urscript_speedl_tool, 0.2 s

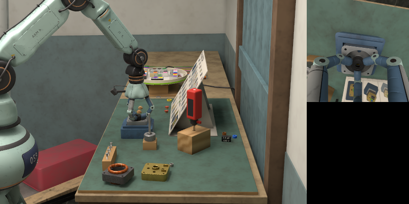R -78 616 1787, 0 100 0, 44 0 90, 26, tips 0 -22 131, 19 11 132, -17 9 132. Base. Camera 693, -1 29 96, 100 2 0

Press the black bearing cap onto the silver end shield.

speedl(in_tool([0.001, -0.001, 0.018, 0.00, 0.00, 0.00]), a=5)
rq_move(234)
set_thumb([0.000, 0.000, 0.000])
set_index([0.000, 0.000, 0.000])
set_middle([0.000, 0.000, 0.000])
set_base([0.000, 0.000, 0.00])
